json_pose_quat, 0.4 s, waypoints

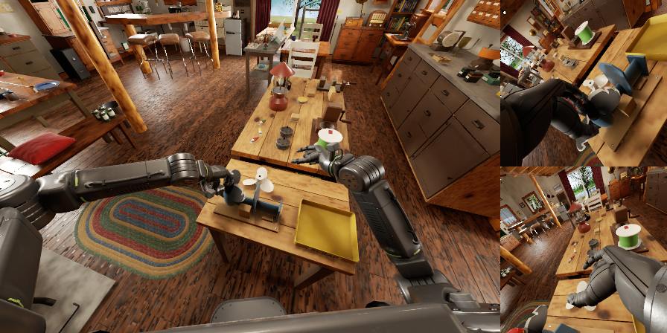R 520 -197 328, 41 77 -49, 84 -53 -12, 34, tips 13 7 105, 13 72 105, 5 37 62, -8 33 55, -18 33 50. L 486 60 226, 1 -1 -100, -74 67 -1, 35, tips 13 -11 105, 20 -63 105, 4 -54 103, -8 -33 55, -18 -33 50. Base. Camera 136 -10 715, 67 -5 -74, -8 -100 0
{"right": {"position": [0.520, -0.197, 0.328], "rotation": [0.289, -0.770, -0.392, -0.413], "gripper": 0.034, "thumb": [0.013, 0.007, 0.105], "index": [0.013, 0.072, 0.105], "middle": [0.005, 0.037, 0.062], "ring": [-0.008, 0.033, 0.055], "little": [-0.018, 0.033, 0.050]}, "left": {"position": [0.486, 0.060, 0.226], "rotation": [0.001, -0.407, 0.913, -0.006], "gripper": 0.035, "thumb": [0.013, -0.011, 0.105], "index": [0.020, -0.063, 0.105], "middle": [0.004, -0.054, 0.103], "ring": [-0.008, -0.033, 0.055], "little": [-0.018, -0.033, 0.050]}, "base": [0.000, 0.000, 0.000]}

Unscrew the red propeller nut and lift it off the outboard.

{"right": {"position": [0.572, -0.147, 0.277], "rotation": [0.206, -0.794, -0.462, -0.339], "gripper": 0.035, "thumb": [0.013, 0.006, 0.104], "index": [0.013, 0.073, 0.105], "middle": [0.006, 0.037, 0.063], "ring": [-0.009, 0.033, 0.055]}, "left": {"position": [0.521, 0.048, 0.222], "rotation": [-0.003, -0.401, 0.916, 0.001], "gripper": 0.048, "index": [0.020, -0.067, 0.105], "middle": [0.007, -0.074, 0.106], "ring": [-0.008, -0.034, 0.055], "little": [-0.017, -0.033, 0.050]}, "base": [0.000, -0.001, -0.002]}
